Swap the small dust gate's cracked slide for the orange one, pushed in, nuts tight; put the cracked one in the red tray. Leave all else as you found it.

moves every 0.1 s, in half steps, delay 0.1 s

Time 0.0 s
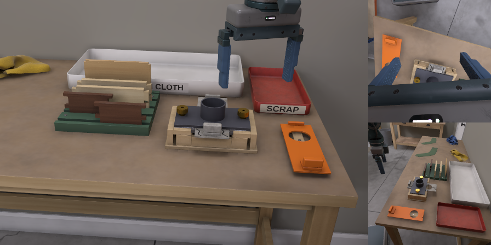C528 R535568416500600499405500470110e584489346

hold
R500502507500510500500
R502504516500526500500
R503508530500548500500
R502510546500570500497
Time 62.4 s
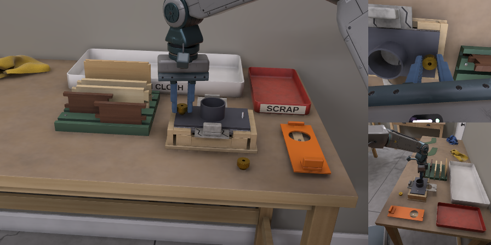C528 R503607466500600499405500468025e564521410

R496500501500380500500
R496500501501378502500
R494500499501378502500
R494500499500380500500e524522522
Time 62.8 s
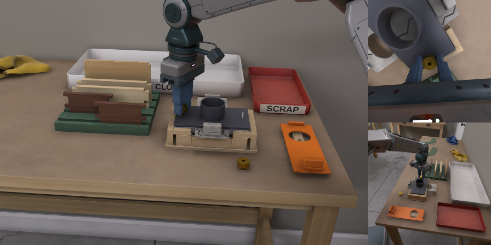C528 R503607466500600499455500411025e568523413

R494500499500380500500
R492500499500380500500
R493500498500378500500
R493500498498378501500e521524522
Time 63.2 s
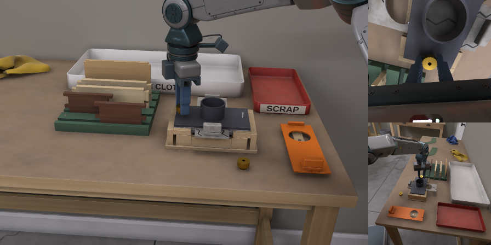C528 R504607467502600500541499409025e572528417

R492500496498380501500
R492498496500380503500
R492498496501378502500e520526520
R492494496500378500500e517528520
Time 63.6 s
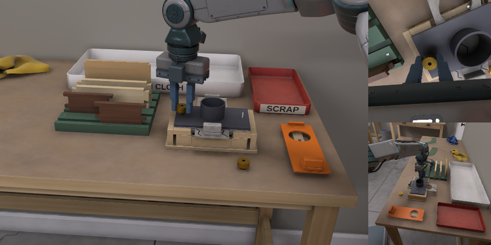C528 R504607467501600501599499487025e577534422

R492490496498388501500e515524517
R494492495498430501500
R495494496500474503500
R495496496500494503500
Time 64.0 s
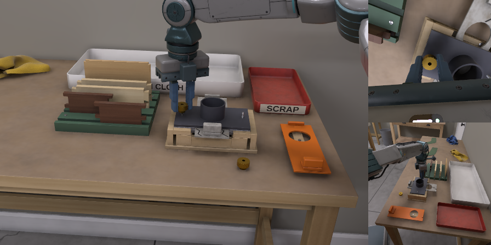C528 R503606467501600501592499539025e579537424

hold
R495496496
R495484496
R495470496498504501500
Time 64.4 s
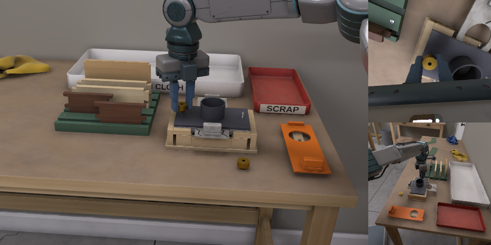C528 R503606467501600501592499540025e579537424

R494466492498522501500
R499470488500544500500
R497480462500572500500
R493488433500596500500
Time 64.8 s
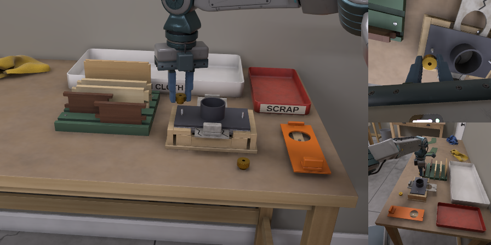C528 R502599464500600500598500518025e578533422

R491494414500606500500e500442456
R491498410498610501500
R490508413498612501500
R491522420498610501500
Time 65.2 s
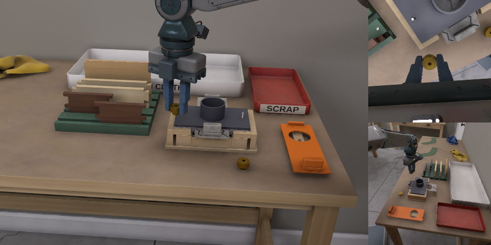C528 R500599444500600500575500434025e577517409

R495560446498594501500
R498592477498576501500
R499592496498554501500
R499568498500534500500e481522519
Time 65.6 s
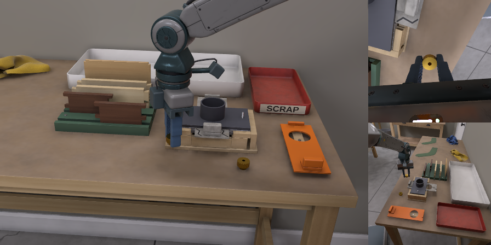C528 R499614437500600500529500404025e572515406

R500544497500516500500
R500530500
R500514500
R500504500500500500500
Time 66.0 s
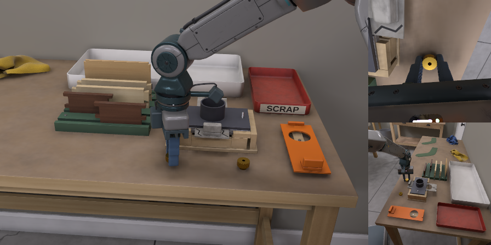C528 R499623437500600500518500402025e569519409

hold
hold
R500500500500500500517
hold
hold
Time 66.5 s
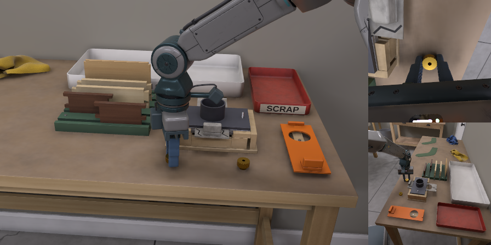C528 R499623437500600500518500402026e569519410

hold
R500488500
R500472500
R501446502
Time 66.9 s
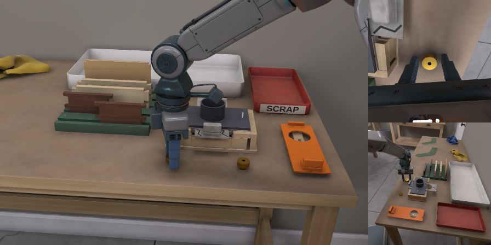C528 R499622437500600500518499402042e569519409

R501418502
R506400508500512500500
R514394519500534500500
R525412534500562500500
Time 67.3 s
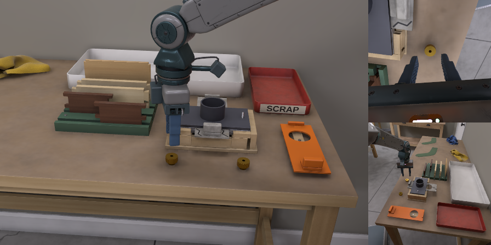C528 R499606437500600500515500401042e572512403

R536444548500586500500e510482480
R542472556500600500503e507494492
R544486560498606501500
R544492560498606501511
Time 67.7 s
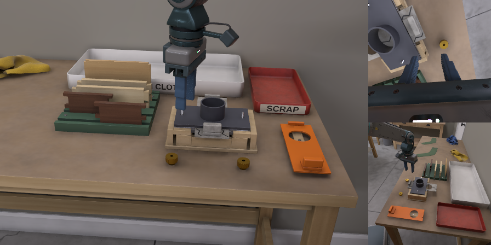C528 R506592447500600500457500410042e575508398

R544494560500606500500
R543498558500604500518
R542504556500600500500
R532524543500578500508
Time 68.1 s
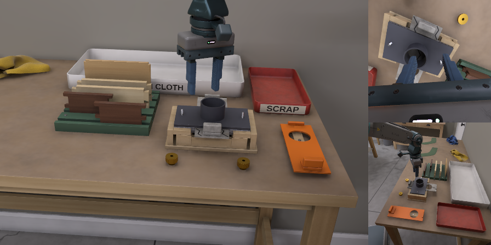C528 R516591459500600499405499468060e574508398

R518550521500542500500
R506560505502514499507
R501552502
R500542500e502512516
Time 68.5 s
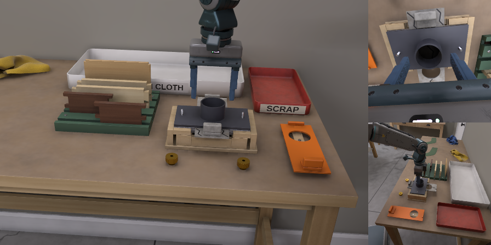C528 R520600465500600499400500505075e572511401

R500536500
R500526500
R499512498
hold
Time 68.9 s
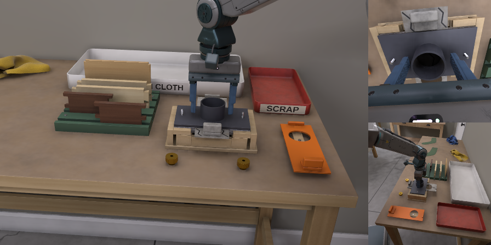C528 R520607465500600500400500505075e572513404

hold
hold
R500500500498500501473
hold
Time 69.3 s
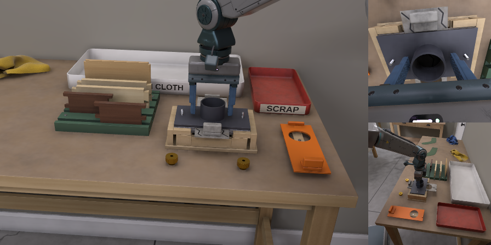C528 R520608465500600500400500505075e572513404

R500500500500500500500
hold
R497490500
R497476500
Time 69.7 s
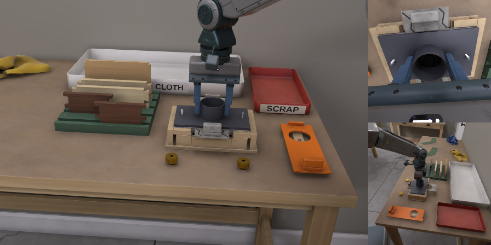C528 R521608465500600499400500505057e572513404

R497460500
R497452500
R482450493
R459450481
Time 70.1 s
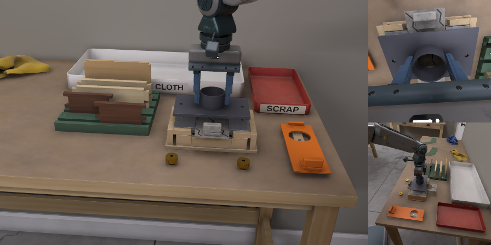C528 R520600465500600500400500505057e573511402

R429462465
R406482453
R394496447
R388500446
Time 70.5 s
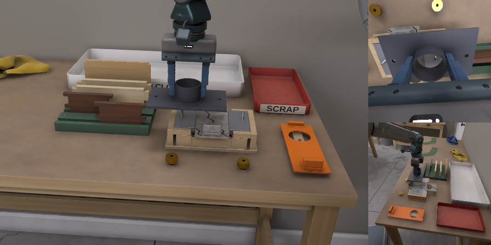C528 R500593455500600500400500505057e563511399

R391500446e443524500
R391498446
R394510447
R398528449
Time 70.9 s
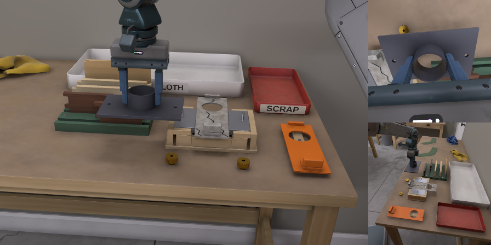C528 R479593445500600500400500505057e553515398

R425558463501502502500
R464592482
R493598498
R503580500
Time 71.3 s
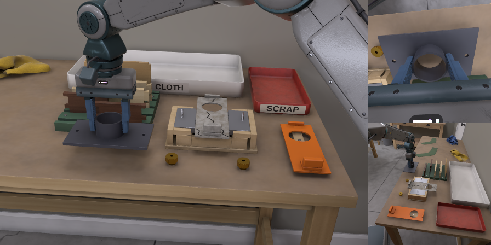C528 R466609439500600500400500506057e540523398

R503554500
R502536499
R502522499
R502508499500498500500
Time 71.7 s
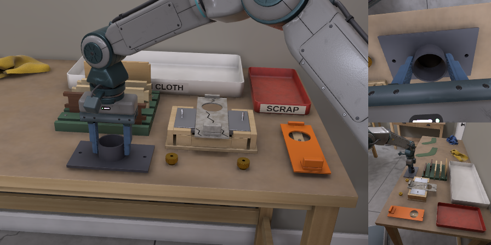C528 R466620439500600500400500506057e538528401

R500500500
hold
hold
R500500500501500502518
hold
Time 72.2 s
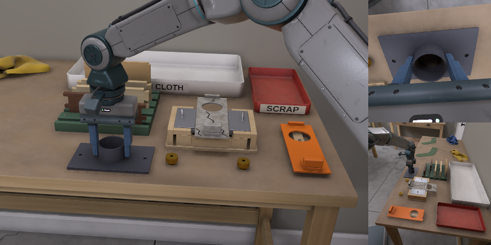C528 R466621439500600500400500505057e538528401

hold
hold
R500488500e506500505
R500468500e508492501
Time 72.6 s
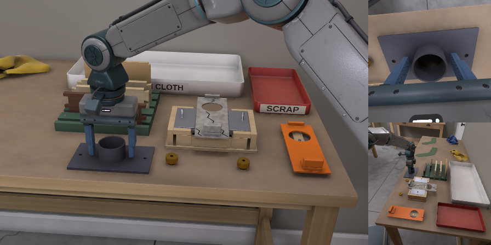C528 R466620438500600500400500505075e539528401

R501440502
R500410500
R520398503
R549404509
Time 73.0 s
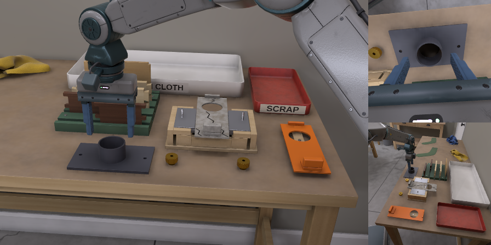C528 R467603439499600500400499505075e543521398

R582430514
R607466518
R621492520499500498497
R626500519e580458483
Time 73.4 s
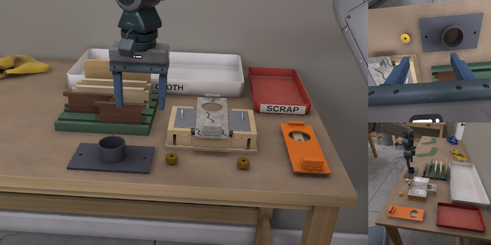C528 R486593442499600500400499505075e554512395

R626500519499500498496
R624498520
R603514516500500500496
R574542510
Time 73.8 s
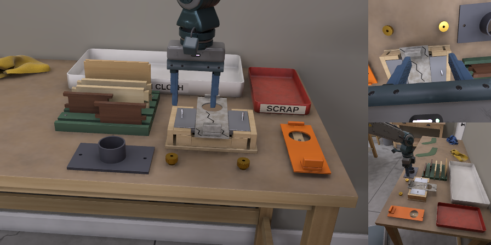C528 R512593446499600500400499505064e570503390

R542558506499500498495
R515560504
R503552500500500500500
R499544498
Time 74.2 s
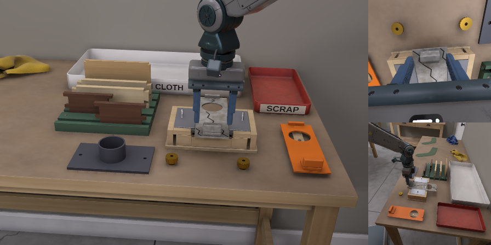C528 R520607447500600500400500505059e573504392

R500530500
hold
hold
hold
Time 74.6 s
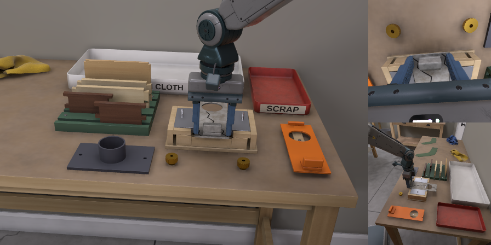C528 R520611447500600500400500505059e572505394

R500500500
R500500500500500500470
hold
hold
hold
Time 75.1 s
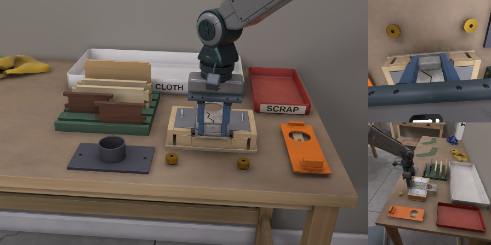C528 R520611447500600500400500505039e572505394

R500498500
R500484500
R501466502
R509446508
R519436523
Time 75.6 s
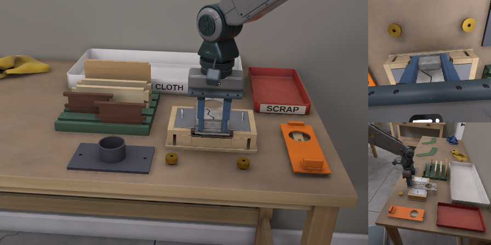C528 R520607447500600500400500505039e573504392

R545454554e526502508
R566480583e529516533
R577498597e529526546
R577500595502498499500e527530547
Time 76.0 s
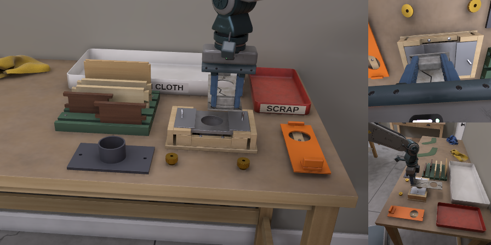C528 R529598458499600499400499505039e578504394

R577500595
R578500596
R578502596
R577500595
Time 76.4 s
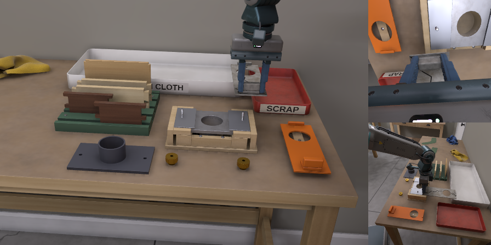C528 R546598479499600499400499504039e584512404

R577500595502500499500
R575504594
R566528583502498499500
R553550565
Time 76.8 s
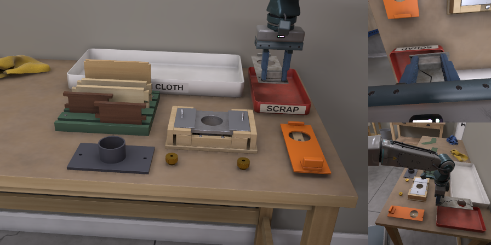C528 R565599501500600499400500504039e589529420

R530554537
R511544514
R501524502
R500508500
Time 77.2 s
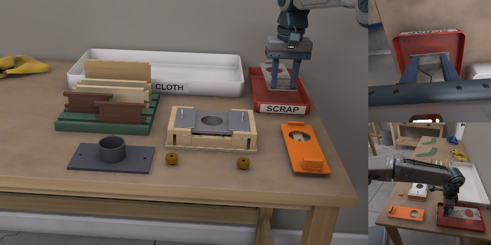C528 R570609508500600500400500503039e590536424

R500500500
hold
R500502500
R499514498
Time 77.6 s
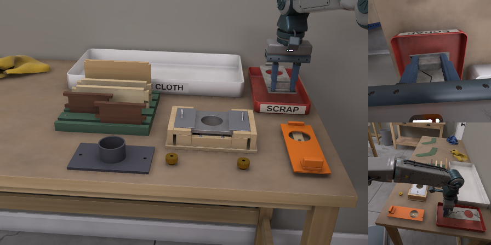C528 R570610509500600500400500503039e590536424

R499528498
R499540498500502500500
R499542498
R497534500
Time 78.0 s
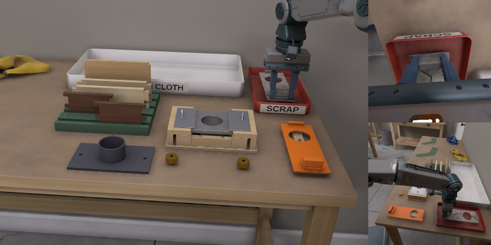C528 R570617508500600500400500504039e590537425

R500522500
R500512500
hold
hold
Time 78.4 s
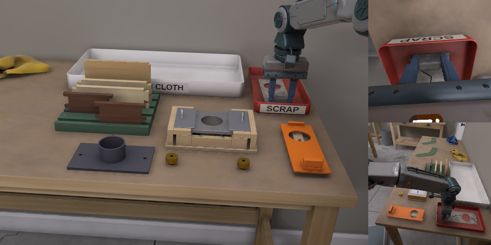C528 R570621508500600500400500504039e590539426

R500502500500500500519
hold
hold
hold
